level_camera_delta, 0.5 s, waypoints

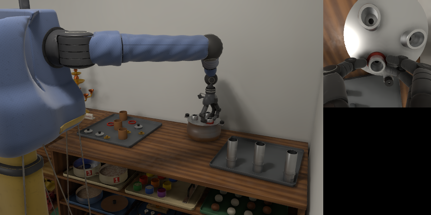R 287 697 1787, 0 100 0, 70 0 72, 46, tips 0 -37 160, 15 31 160, -15 32 160. Base. Camera 823, 0 32 95, 100 1 0

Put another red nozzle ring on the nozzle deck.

R471447516500489500526t500490516i500517517m500515518
